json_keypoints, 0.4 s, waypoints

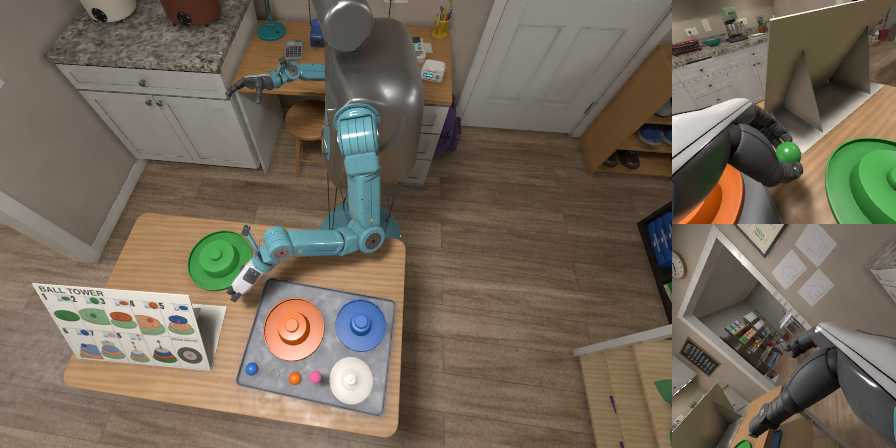R 428 -157 236, 34 94 0, 94 -34 3, 96, tips 15 -12 123, 21 106 124, 4 106 125. L 416 499 124, 48 -22 -85, -43 -90 -1, 29, tips 15 -25 124, 21 -68 125, 4 -69 125. Base. Camera 100 835 1075, 1 -48 -88, -100 4 -4
{"right": {"points": [387.0, -269.8, 236.4, 373.6, -137.2, 234.3, 482.6, -176.9, 238.0], "thumb": [15.0, -12.0, 123.1], "index": [21.2, 105.6, 124.3], "middle": [4.0, 106.3, 125.3]}, "left": {"points": [359.0, 525.4, 226.4, 405.9, 477.1, 124.2, 426.8, 521.2, 124.6], "thumb": [15.1, -25.1, 124.0], "index": [20.9, -68.5, 125.1], "middle": [3.5, -69.5, 125.1]}, "base": [0.0, 0.0, 0.000]}

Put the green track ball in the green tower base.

{"right": {"points": [387.1, -269.8, 236.5, 373.7, -137.2, 234.4, 482.7, -176.9, 238.1]}, "left": {"points": [396.4, 463.1, 192.9, 437.6, 411.9, 91.0, 457.9, 439.8, 91.0], "thumb": [16.3, -41.7, 119.6], "index": [20.3, -57.7, 122.2], "middle": [4.7, -63.8, 123.2]}, "base": [-0.1, -0.1, 0.000]}
